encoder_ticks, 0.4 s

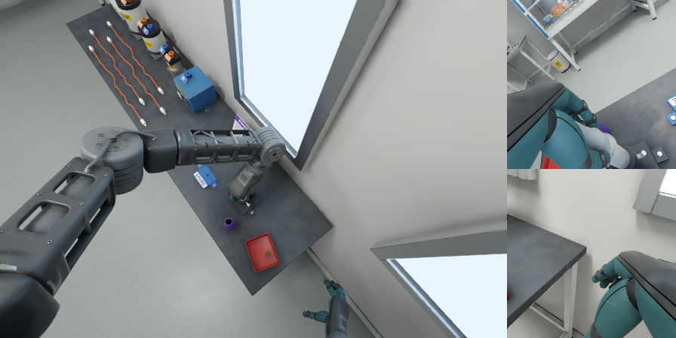R joints -56 21 -14 112 -50 -19 102, 177 -201 67, 17 38 -91, 91 -42 0, 96, tips 15 -12 123, 21 106 124, 4 106 125, -13 107 122. L joints 61 17 -99 69 87 -97 -154, 421 114 157, 0 -3 -100, 87 -50 1, 23, tips 21 -25 124, 24 -65 126, 5 -62 125, -10 -43 55. Torso joints 554. Base. Camera 214 15 932, 35 10 -93, 27 -96 0
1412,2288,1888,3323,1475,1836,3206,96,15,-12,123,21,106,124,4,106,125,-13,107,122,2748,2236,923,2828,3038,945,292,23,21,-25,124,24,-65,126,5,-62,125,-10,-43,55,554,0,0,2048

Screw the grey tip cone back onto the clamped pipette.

1414,2288,1886,3323,1476,1835,3205,96,15,-12,123,21,106,124,4,106,125,-13,107,122,2785,2211,838,2879,2948,936,131,9,13,-55,113,21,-46,119,6,-50,119,-10,-43,55,554,0,0,2048
